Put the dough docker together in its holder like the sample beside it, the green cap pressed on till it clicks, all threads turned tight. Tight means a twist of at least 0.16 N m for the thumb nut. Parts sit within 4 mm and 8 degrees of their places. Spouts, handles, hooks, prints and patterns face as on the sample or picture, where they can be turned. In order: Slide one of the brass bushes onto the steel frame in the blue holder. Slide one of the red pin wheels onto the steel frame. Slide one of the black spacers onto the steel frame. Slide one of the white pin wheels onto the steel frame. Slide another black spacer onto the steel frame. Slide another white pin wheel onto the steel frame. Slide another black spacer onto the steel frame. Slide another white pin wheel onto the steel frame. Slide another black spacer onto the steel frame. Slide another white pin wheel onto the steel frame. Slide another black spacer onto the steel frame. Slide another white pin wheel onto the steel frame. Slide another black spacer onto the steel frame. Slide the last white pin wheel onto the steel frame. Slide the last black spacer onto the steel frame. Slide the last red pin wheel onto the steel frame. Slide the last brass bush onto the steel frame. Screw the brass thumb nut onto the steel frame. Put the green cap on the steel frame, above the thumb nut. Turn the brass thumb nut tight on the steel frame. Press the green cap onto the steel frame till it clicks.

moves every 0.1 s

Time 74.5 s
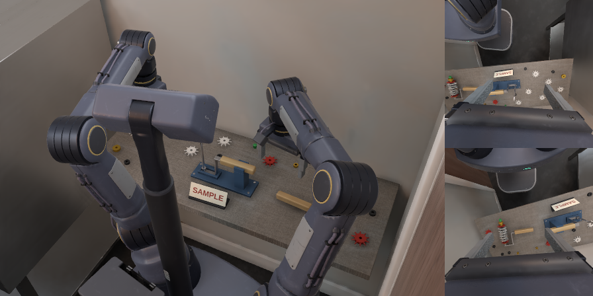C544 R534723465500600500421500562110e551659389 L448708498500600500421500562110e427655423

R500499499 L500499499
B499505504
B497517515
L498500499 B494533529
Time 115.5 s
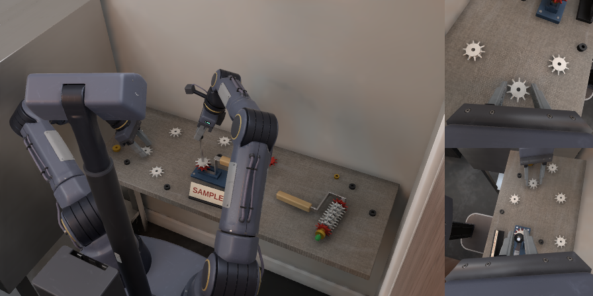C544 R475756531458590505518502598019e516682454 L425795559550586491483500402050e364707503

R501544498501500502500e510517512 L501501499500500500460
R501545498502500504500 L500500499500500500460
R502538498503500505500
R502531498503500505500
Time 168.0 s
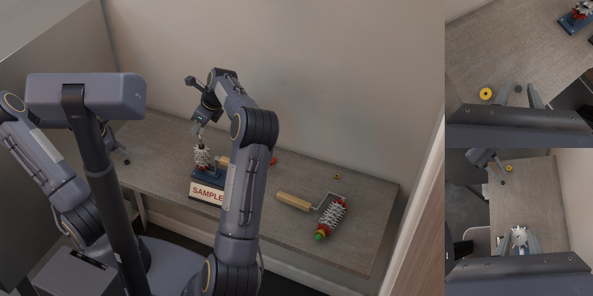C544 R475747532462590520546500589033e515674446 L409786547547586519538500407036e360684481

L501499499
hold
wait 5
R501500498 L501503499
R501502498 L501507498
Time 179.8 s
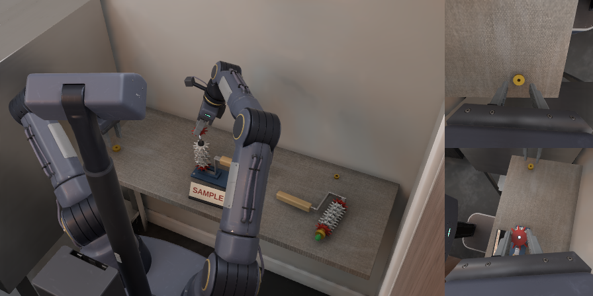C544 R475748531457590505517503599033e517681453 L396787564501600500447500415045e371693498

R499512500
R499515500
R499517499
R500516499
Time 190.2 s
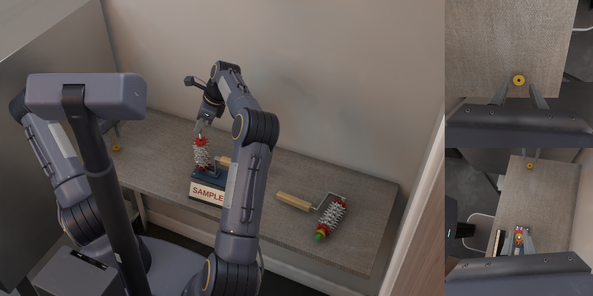C544 R475747531458591505518503598016e516681452 L396787564501600500447500415045e371693498

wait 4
R501501498 L501502498
R501503498 L501507498
R501505498 L501513498
R500508499 L501517499
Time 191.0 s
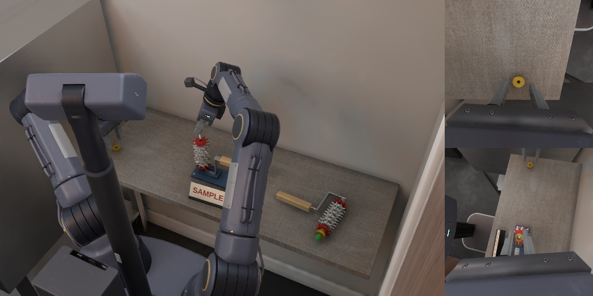C544 R475749531458591505518502598016e517681452 L396790564501600500447500415045e371694499

R500512499e505506505 L501517499
R499515499e504507506 L501515499
R499515499 L501509499
R499513499500500501500 L500505498500500500460
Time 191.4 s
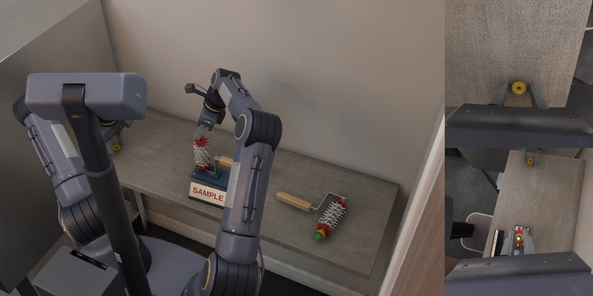C544 R475755531458591505518503598016e518683454 L396797564500600500447500415045e371697502

R501508498501500503500 L500501499500500500460
R502504497502500505511 L500499499500500500460
R502500498503500505500
R502499498503500505500 L500498499501500500460
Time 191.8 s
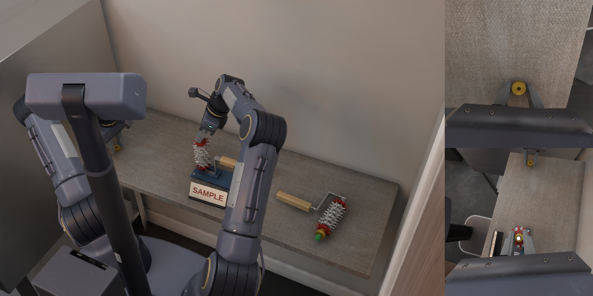C544 R475757531454588507518501598016e521683453 L396797564501600499447500415028e371697502

L501499499501500500472
R501499499
hold
hold
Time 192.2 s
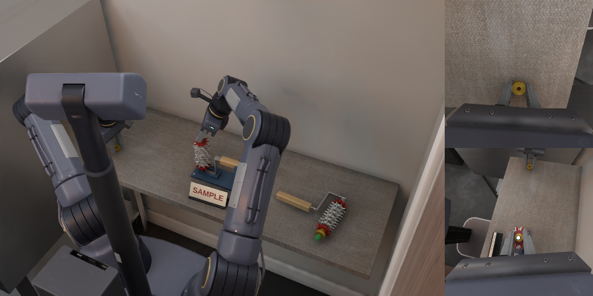C544 R475757531451587509518500598016e522683453 L396797564501600500447501415027e371697502

hold
hold
hold
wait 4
R506495499 L502491498
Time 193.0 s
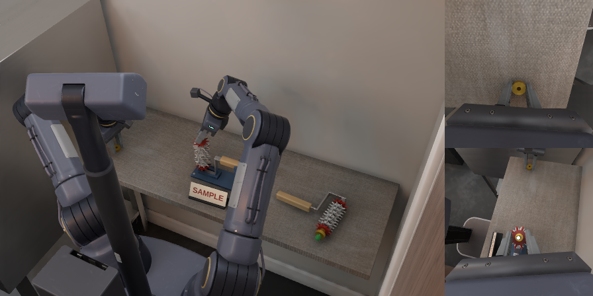C544 R475757531451587509518500598027e522683453 L396797564501600500447500415027e371697502

R514491501500501501500 L505482497
R527492509501507501500 L514468495500498500500e505485493
R538497519500515500503 L524458492500495501500e509479490
R547506529500526500500 L535453488500490501500e514475490
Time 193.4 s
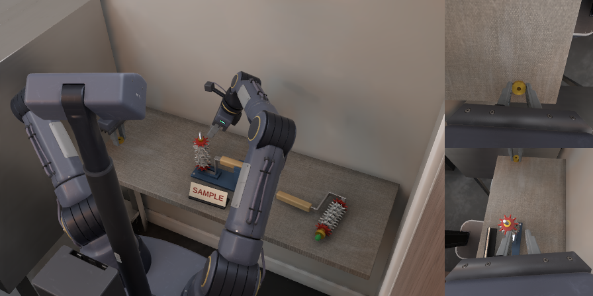C544 R488755537453587516532500595027e526683452 L403783561500600501451500413027e373690498

R548515534500533500500 L542456485500487500500
R549523537501539500500 L548458484500484499500
R546527537501540500500 L549462484499482500500
R545531537500539500500 L551464483499481500500
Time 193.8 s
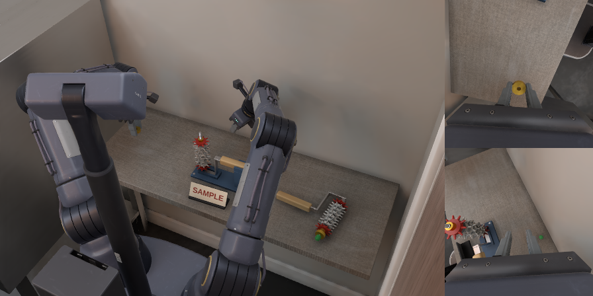C544 R508765551467587538576501565030e527687454 L423767554500600500474500404027e381680494

R541533534500534499500 L552466483500481500500e521488498
R534536527501525499500 L554466482500480500500
R524534519501514500500 L553469482500481500500
R514531510501507500500 L554469481500481499500
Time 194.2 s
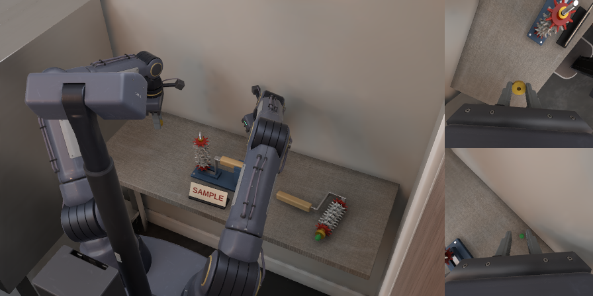C544 R521778561480587546592500539030e525696462 L442755547500600500498500400027e390675492

R506524504 L555471480500483499500
R501515499 L554472479500484500500e527499505
R500508498 L553476479500487500500e528501507
R500503499 L549480479500492500500e527501506
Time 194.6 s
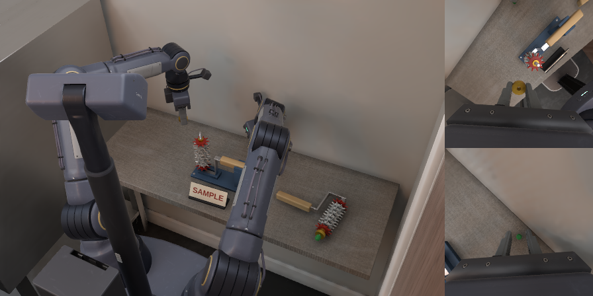C544 R522786562481586547593500537030e525701464 L467743538500600500522500402027e401673493

R500500499 L542486479500497500500e524501505
L526497482
L511506487
L500510492
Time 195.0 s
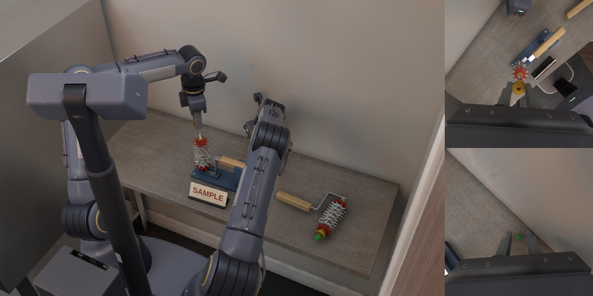C544 R522786562481586547593500537030e525701464 L476743531500600500523500403027e408673493

L496508496
L496506497
L497503498
hold
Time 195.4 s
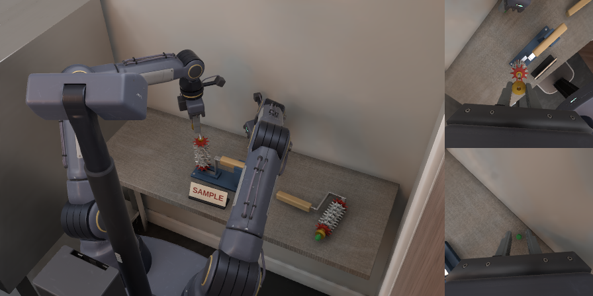C544 R522786562481586547593500537030e525701464 L474745530500600500523500403027e407673493

hold
hold
hold
hold
R499499499
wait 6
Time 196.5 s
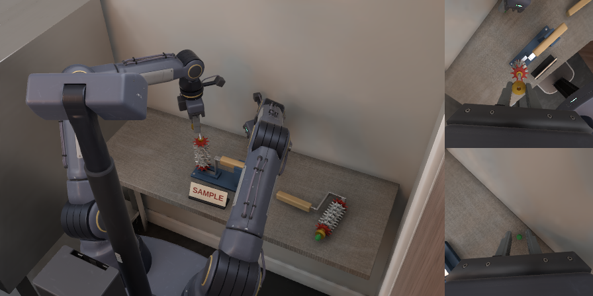C544 R522786562481586547593500537030e525701464 L474745530500600500523500403027e406673493

R500503499 L505503499
R500508499 L508507500
R500514498 L508509500
R500517498 L504509500
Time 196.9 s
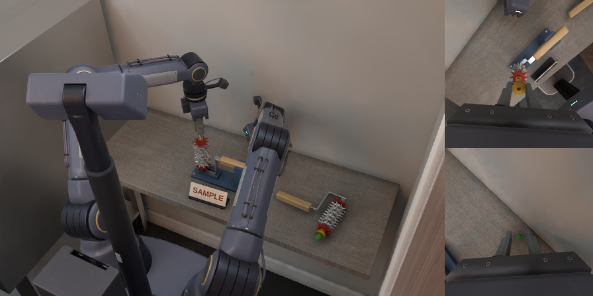C544 R522789562481587547593500537030e525703465 L477748531500600500523500403027e409674495

R500517499 L501509499
R500514499 L500509499
R500510499 L500510499
R500505499500500500470 L500511499
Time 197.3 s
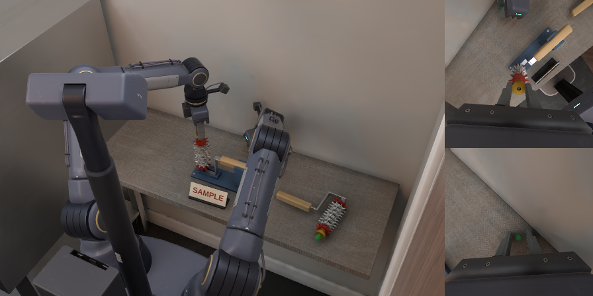C544 R522796562481587547593500537030e526706466 L477753531500600500523500403027e409675496

L500510498
L500507498
hold
hold
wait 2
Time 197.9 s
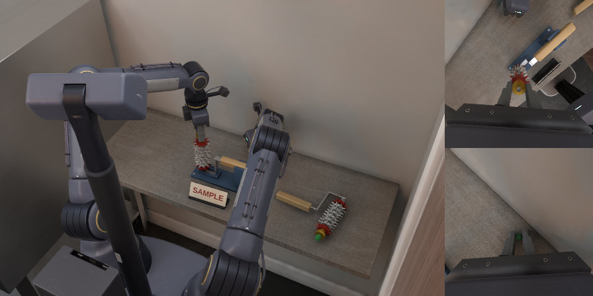C544 R522796562481587546593500537014e526707466 L477755530500600500523500403027e409676496

L500500499500512500500
L500500499500526500500e496507507
L500500499500541500500
L500500499500553500500
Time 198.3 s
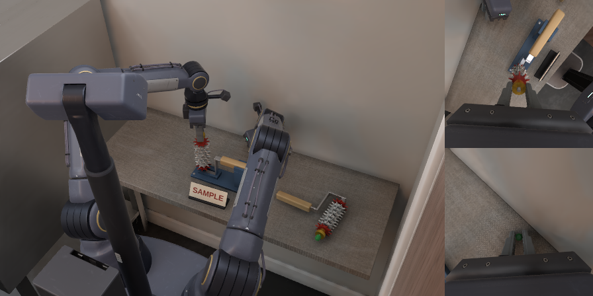C544 R522796562481587546593500537014e526707466 L477755531500600500491500400027e408677498

L500500499501560500500e493512511
L500500499500561500500
L500500499500561500500
L500500499500561500500e494513511
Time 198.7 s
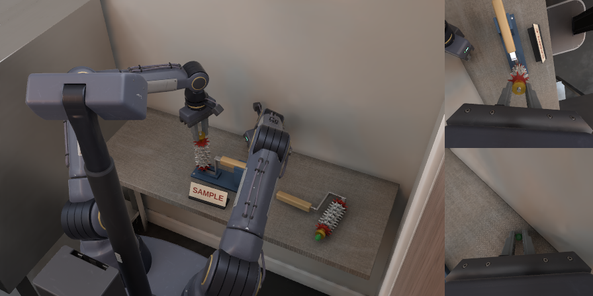C544 R522796562481587546593500537014e526707466 L477755531500600500426500433027e406681502

L500500499500562500500
L500500499500561500500
L500500499500561500500e495515511
L500500499500560500500
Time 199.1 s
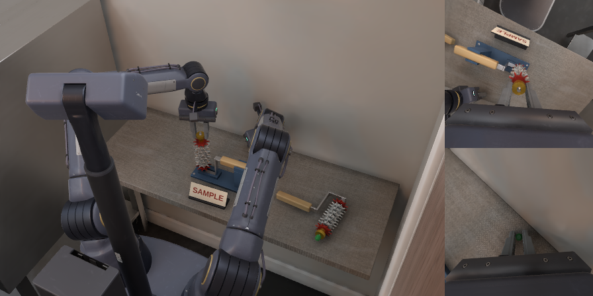C544 R522796562481587546593500537014e526707466 L477755531500600500403500525027e403686506

L500500499500560500500e496517511
L500500499500561500500
L500500499500560500500
L500500499500560500500e497516510
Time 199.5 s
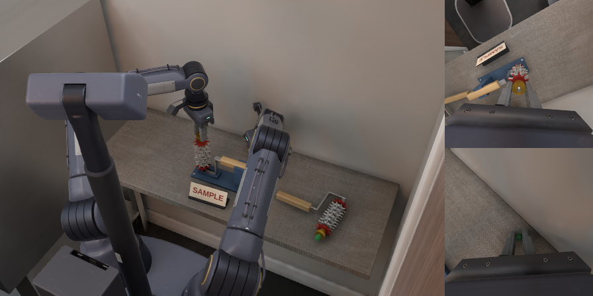C544 R522796562481587546593500537014e526707466 L477755531500600500456500590027e402692509

L500500499500561500500
L500500499500560500500e498516509
L500500498500560500500
L500500498500560500500e499516508
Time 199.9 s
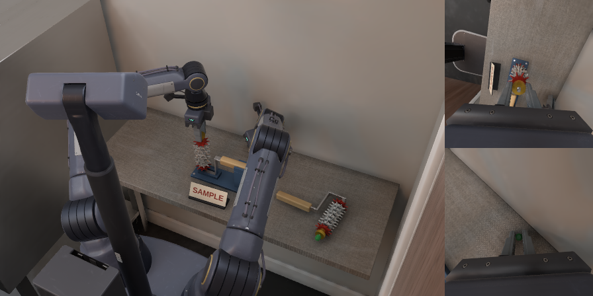C544 R522796562481587546593500537014e526706466 L477755531500600500530500595027e401698513

L500500498500561500500
L500500499500561500500e501517508
L500500499500560500500
L500500499500560500500e501514506
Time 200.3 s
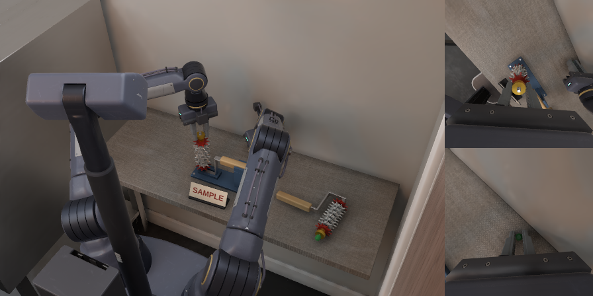C544 R522796562481587546593500537014e526707466 L477755531500600500596500528027e401704516

L500500499500561500500
L500500499500560500500e501515506
L500500499500560500500
L500500498500559500500e502514505
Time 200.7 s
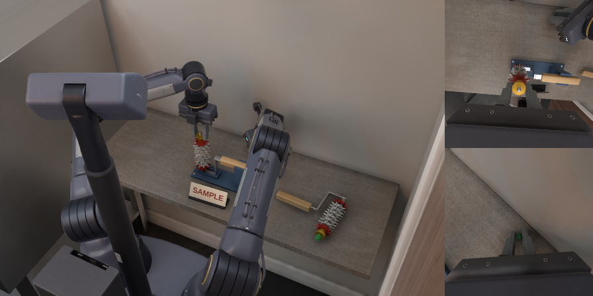C544 R522796562481587546593500537014e526706466 L477755531500600500584500445027e401709518

L500500498500549500500
L500500499500536500511
L500500499500520500500
L500500499500507500500
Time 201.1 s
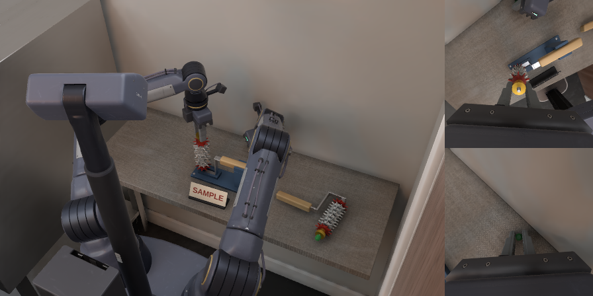C544 R522796562481587546593500537014e526707466 L477755531500600500544500410027e401711518

hold
hold
hold
hold
hold
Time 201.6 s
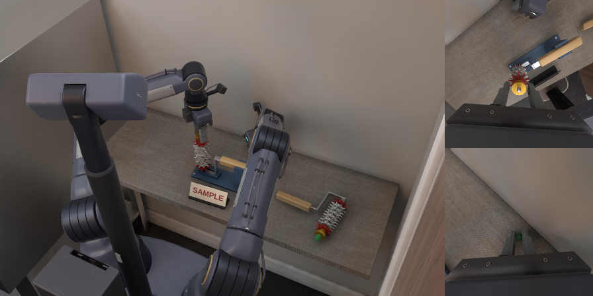C544 R522796562481587546593500537014e526707466 L477755531500600500543500410038e401712519

L500498498500484500500e501499500
L500497499500466500500
L501498499500451500500e500483494
L500499499500443500500
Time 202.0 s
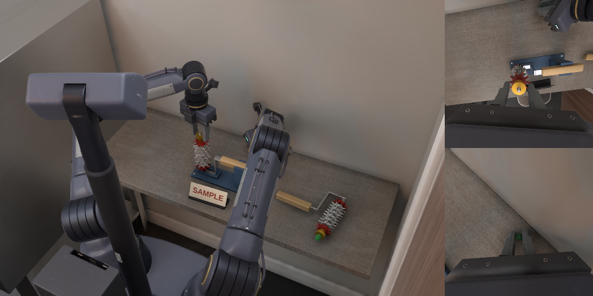C544 R522796562481587546593500537014e526707466 L477755531500600500582500443038e401708517

L500499498501439500500
L500499498500438500500
L501499499500438500500e502486494
L500499499500438500500
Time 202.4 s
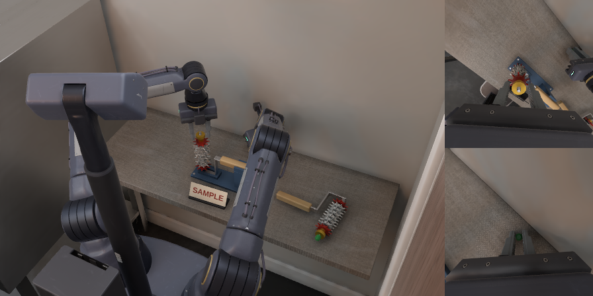C544 R522796562481587546593500537014e526707466 L477755531500600500596500528038e401700514

L500499499500438500500e502488494
L500499499500438500500
L500499499500436500500e503488494
L500498498500437500500
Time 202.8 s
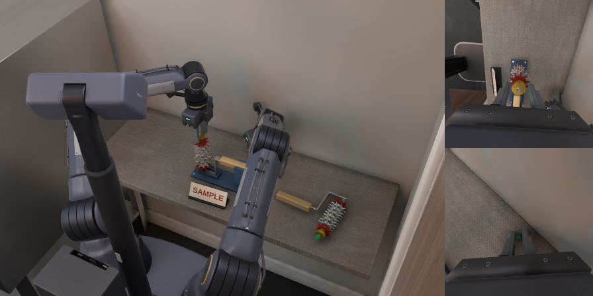C544 R522796562481587546593500537014e526706466 L477755531500600500547500588038e401694511

L500499498500439500500e504488493
L500499499500438500500
L500499499500438500500e505489493
L500499499500437500500
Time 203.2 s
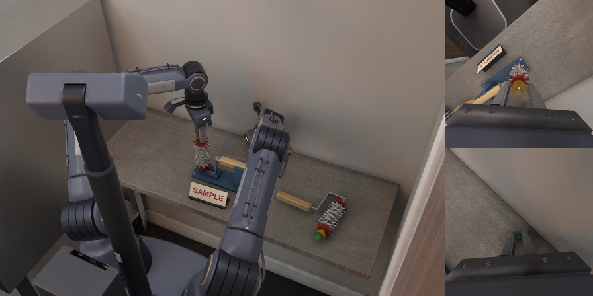C544 R522796562481587546593500537014e526707466 L477755531500600500463500593038e402689507

L500500499500437500500
L500499499500438500500e506489492
L500499499500438500500
L500499499500439500500
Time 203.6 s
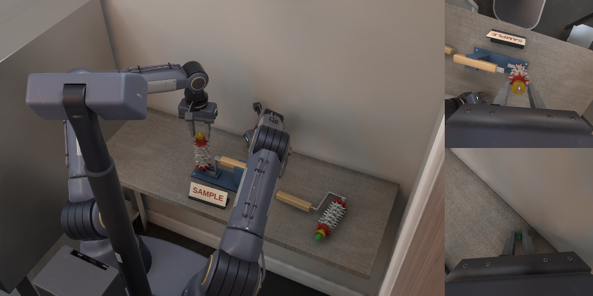C544 R522796562481587546593500537014e526707466 L477755531500600500402500517038e405683503

L500499498500437500500e507490492
L500499499500438500500
L500499499500437500500
L501498499501440500500e507492493
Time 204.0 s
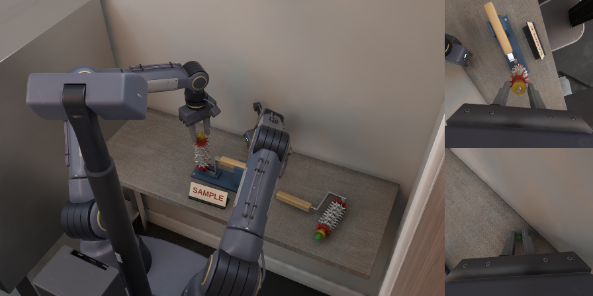C544 R522796562481587546593500537014e526707466 L477755531500600500424500435038e408678499

L500499498500446500500
L500500499500456500462
L500499499500475500500
hold
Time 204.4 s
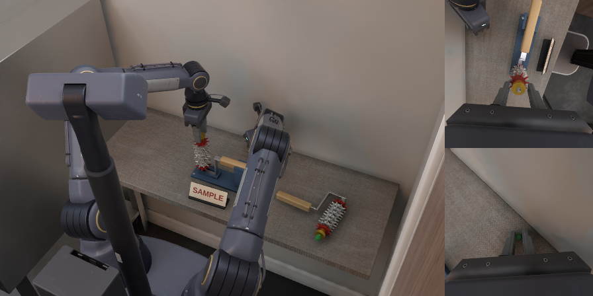C544 R522796562481587546593500537014e526707466 L477755531500600500467500406038e409676497

hold
hold
hold
L500500499501502500500
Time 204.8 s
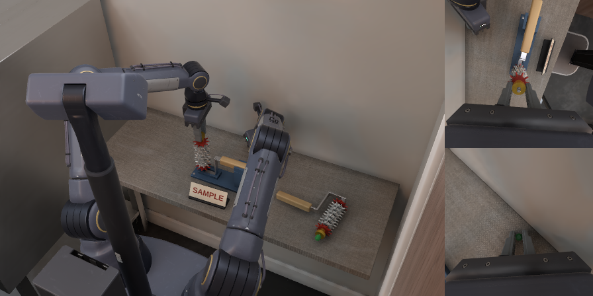C544 R522796562481587546593500537014e526707466 L477755531500600500467500406027e409676497

L500500499501516500500
L500500499500534500500
L500500499500549500500e494510510
L500500499500558500500
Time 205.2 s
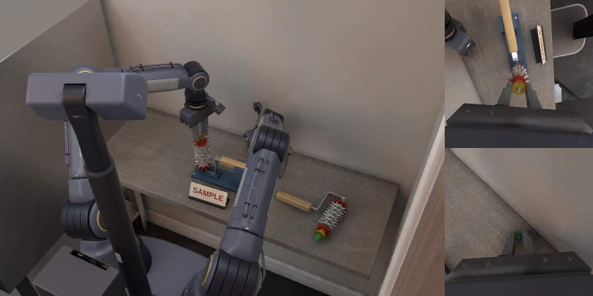C544 R522796562481587546593500537014e526707466 L477755531500600500423500436027e408678498

L500500499500561500500
L500500499500561500500e493513511
L500500499500563499500
L500500499500561500500
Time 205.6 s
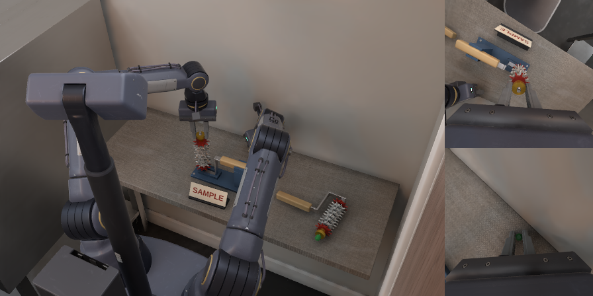C544 R522796562481587546593500537014e526707466 L477755531500600500400500506027e405682502

L500500499500563500500e495515511
L500500499500562500500
L500500499500562500500
L500500499500563500500e496515511
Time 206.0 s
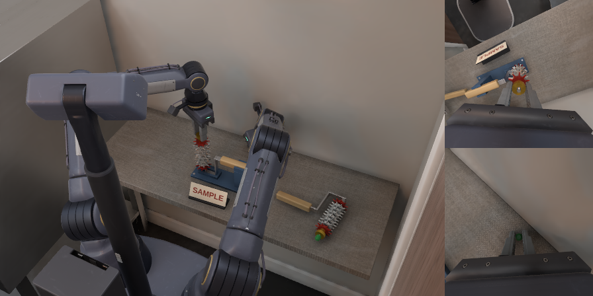C544 R522796562481587546593500537014e526707466 L477755531500600500452500588027e403687506

L500500498500563500500
L500500498500563500500e497517511
L501500498500562500500
L501500499500563500500e498517510
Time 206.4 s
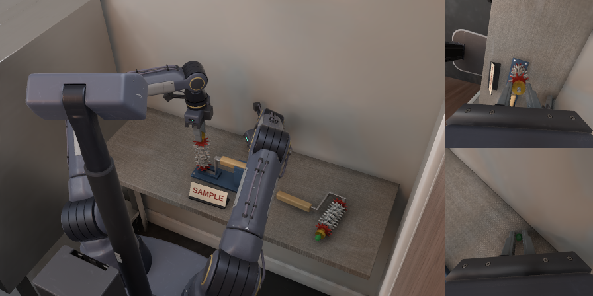C544 R522796562481587546593500537014e526707466 L477755531500600500529500596027e401693510

L501500499500562500500
L500500498500563500500e499516509
L500500498500563500500
L500500498500563500500e500517509
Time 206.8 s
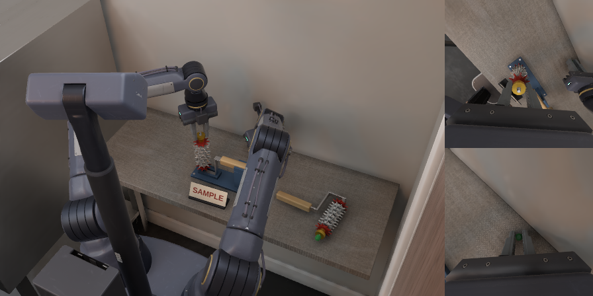C544 R522796562481587546593500537014e526707466 L477755531500600500593500538027e401699513

L500500499500562500500
L500500499500562500500e501516507
L500500499500563500500
L500500499500561500500e502514506
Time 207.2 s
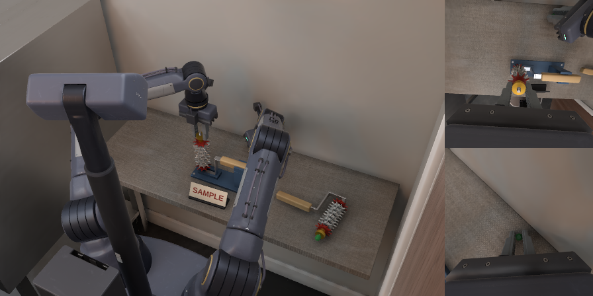C544 R522796562481587546593500537014e526707466 L477755531500600500582500443027e401705516

L500500499500554500500
L500500499500545500511e501512505
L500500498500527500500
hold
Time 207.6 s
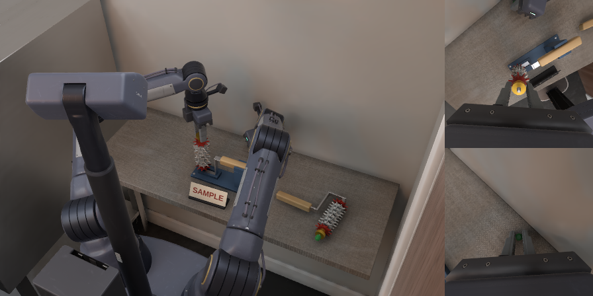C544 R522796562481587546593500537014e526706466 L477755531500600500541500409038e401709518

hold
L500499499
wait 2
L500499499500483500500
L500499499500465500500
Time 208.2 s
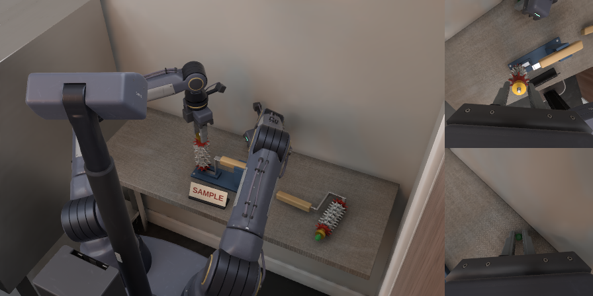C544 R522796562481587546593500537014e526706466 L477755531500600500555500416038e401708517

L500499499501450500500e501492497
L500499498501442500500
L500499498500438500500
L500498499500437500500e501488495
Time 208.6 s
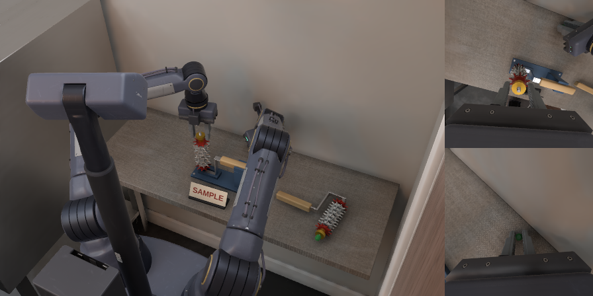C544 R522796562481587546593500537014e526707466 L477755531500600500596500473038e400703515

L500499499500438500500
L500500499500439500500
L500499499500437500500e502488494
L500499499500437500500
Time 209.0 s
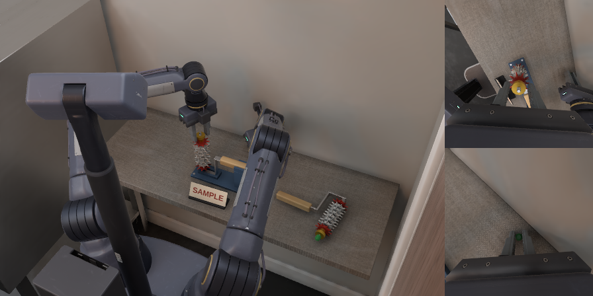C544 R522796562481587546593500537014e526707466 L477755531500600500574500567038e401698513

L500499499500438500500
L500499499500438500500e504487493
L501499498500438500500
L500499499500437500500e504489493
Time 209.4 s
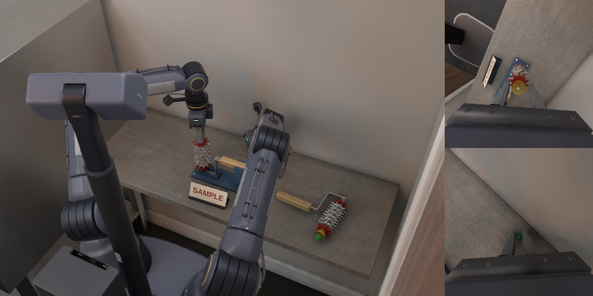C544 R522796562481587546593500537014e526707466 L477755531500600500505500600038e402692509

L500499499500439500500
L500499499500438500500e504489493
L500499499500437500500
L500499499500437500500
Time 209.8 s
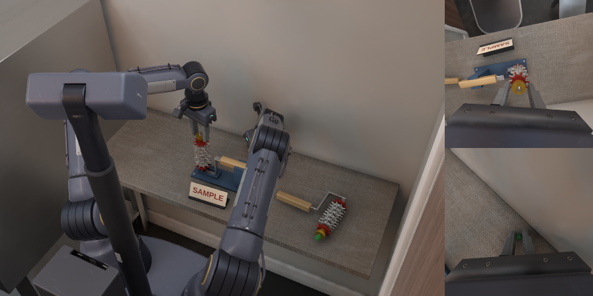C544 R522796562481587546593500537014e526706466 L477755531500600500419500559038e403686506

L500499498500437500500e506489492
L500499498500437500500
L500499498500438500500
L500499499501438500500e507490492
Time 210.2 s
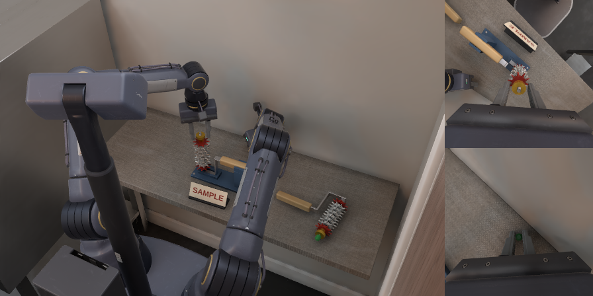C544 R522796562481587546593500537014e526707466 L477755531500600500403500474038e406681501

L500499499500437500500
L500500499500438500500
L500499499500446500500
L500499499500456500462e505496495
